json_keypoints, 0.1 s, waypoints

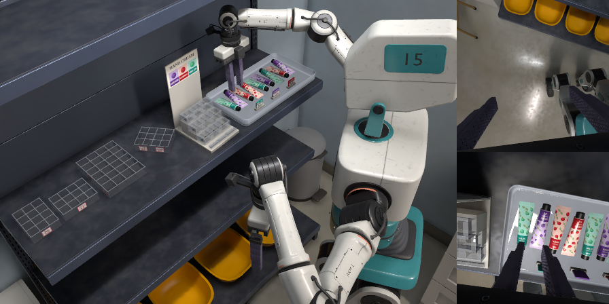R 557 -286 1096, -8 3 -100, -41 -91 0, 31. L 269 331 1106, 0 0 -100, 0 -100 0, 128. Base. Camera 93 974 2079, 27 -66 -70, -94 -33 -4
{"right": {"points": [566.2, -290.2, 1215.2, 567.4, -262.9, 1095.6, 546.9, -309.3, 1095.6]}, "left": {"points": [269.3, 330.8, 1225.9, 269.5, 256.8, 1105.9, 269.3, 404.8, 1105.8]}, "base": [0.0, 0.0, 0.000]}

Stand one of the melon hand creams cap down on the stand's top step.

{"right": {"points": [584.0, -272.5, 1169.2, 584.6, -244.9, 1049.7, 564.6, -291.4, 1049.6]}, "left": {"points": [268.4, 331.0, 1225.9, 268.6, 257.0, 1105.9, 268.4, 405.0, 1105.8]}, "base": [0.0, 0.0, -0.001]}
